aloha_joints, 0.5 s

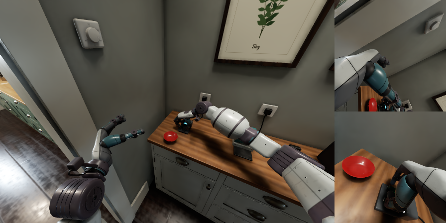R joints 62 51 -37 87 76 -58 -23, 799 -341 31, 7 6 -100, 77 63 9, 13, tips 24 34 133, 26 80 135, 9 54 84. L joints 21 -1 -12 143 15 -51 85, 585 10 311, 49 -87 8, -87 -49 4, 119, tips 21 13 152, 30 -130 154, 6 -130 154. Torso joints 490. Camera 194 -27 607, 80 -26 -54, -31 -95 0
[0.364, -0.010, -0.207, 2.500, 0.262, -0.895, 1.477, 1.00, 0.021, 0.013, 0.152, 0.030, -0.130, 0.154, 0.006, -0.130, 0.154, 1.080, 0.884, -0.650, 1.519, 1.323, -1.011, -0.396, 0.11, 0.024, 0.034, 0.133, 0.026, 0.080, 0.135, 0.009, 0.054, 0.084, 0.490]

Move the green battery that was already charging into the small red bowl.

[0.363, -0.009, -0.206, 2.500, 0.263, -0.894, 1.477, 1.00, 0.021, 0.013, 0.152, 0.030, -0.130, 0.154, 0.006, -0.130, 0.154, 1.125, 0.867, -0.676, 1.479, 1.301, -1.069, -0.404, 0.09, 0.024, 0.037, 0.133, 0.025, 0.080, 0.135, 0.009, 0.055, 0.093, 0.490]
